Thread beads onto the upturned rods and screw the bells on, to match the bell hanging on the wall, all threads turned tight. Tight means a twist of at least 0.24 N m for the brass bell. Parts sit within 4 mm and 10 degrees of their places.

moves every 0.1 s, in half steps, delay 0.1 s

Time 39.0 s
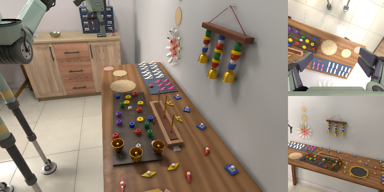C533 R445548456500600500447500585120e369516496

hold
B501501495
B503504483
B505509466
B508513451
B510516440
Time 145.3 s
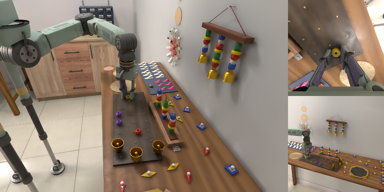C533 R480611421500600500407500536027e422545490

hold
R502476498
R507450493500502500500
R521436478500514500500
R533442466500526500500
R543446456500534500500
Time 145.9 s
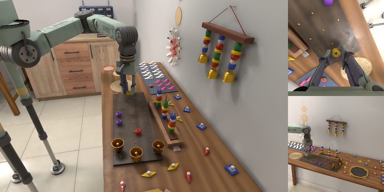C533 R484599417500600500411500545027e426540486

R548450451500536500500
R552452448500536500500
R550452449500536500500
R550452449500536498500
R550454449500536498500
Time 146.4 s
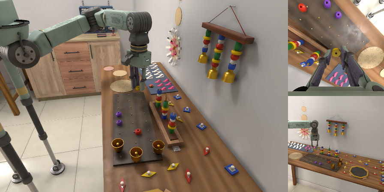C533 R497586404500600500430500572027e440535473

R550456449500534500500
R550456449500536500500
R552462448500536498500
R550470449500536498500
R548482449500534498500
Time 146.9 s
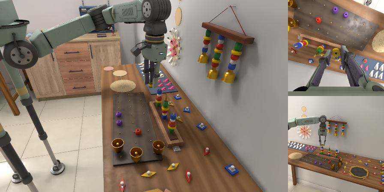C533 R511575390499600500458500591027e452532456

R547494453500532498500
R540500462500528498500
R528502473502520498500
R514502485500510498500
hold
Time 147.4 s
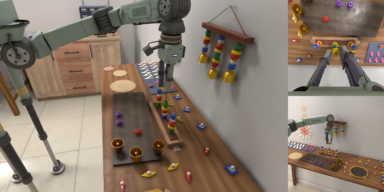C533 R519575381500600500478500598027e458533444

R500502502500500500500
hold
R500502500
R500510500
R500520500
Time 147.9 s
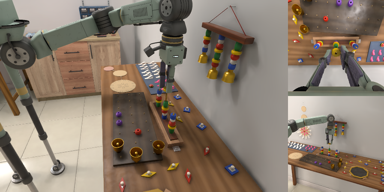C533 R520575381500600500478500598027e458533445

R500522502
R500520502
R500528500
R500538500
R500534500
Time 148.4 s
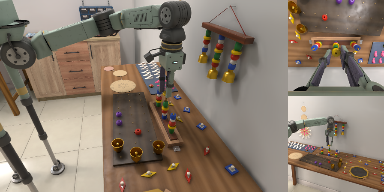C533 R520583381500600500478500598027e458537446

R500524500500500500509
R500512500
R500504500
hold
hold
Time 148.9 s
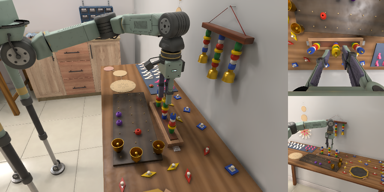C533 R520586382500600500478500598036e459538447

hold
R475496494
R447492487
R422488481
R408492475500500500495
R420518461500510500500
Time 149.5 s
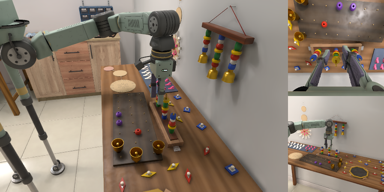C533 R505584378501600500478500598035e455536453

R440548448500518502500
R461570440500524502500
R475574441500524502500
R485564458500518502500
R492550475498510500500
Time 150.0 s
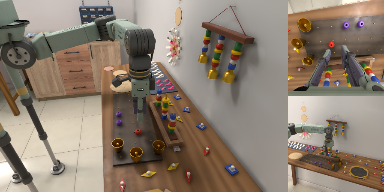C533 R495599365500600501496499600031e460544447

R498526490498506500500
R500508498
R500500500500500500500
hold
R500504502
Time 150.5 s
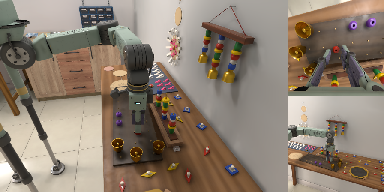C533 R494604363500600500499500600031e460546446

R500518502
R500532500
R500530500
R500520500
R500510500
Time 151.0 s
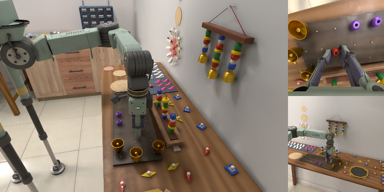C533 R494610363500600500499500600031e460548447

R500504500
hold
R500500500500500500489
hold
hold
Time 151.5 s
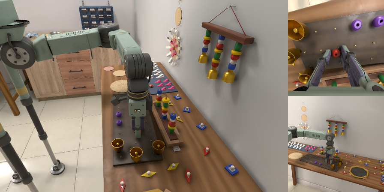C533 R494610363500600500499500600028e460549447

hold
hold
hold
R502476502
R507450505
R517428513500496500500
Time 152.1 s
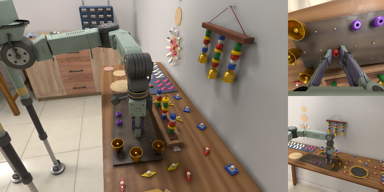C533 R495605363500600500499500600023e460546447

R528418521500492500500
R537416528500490500500
R542418531500490500500
R546420532500488500500
R549424536500488500500
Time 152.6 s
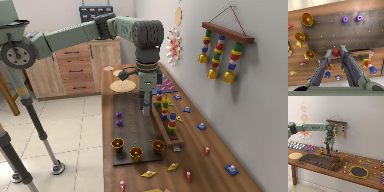C533 R505583371500600500490500599023e458536447

R556440541500486500500
R563458546502486500500
R556482541502488500500
R542498531500490498500
R523504516500494498500
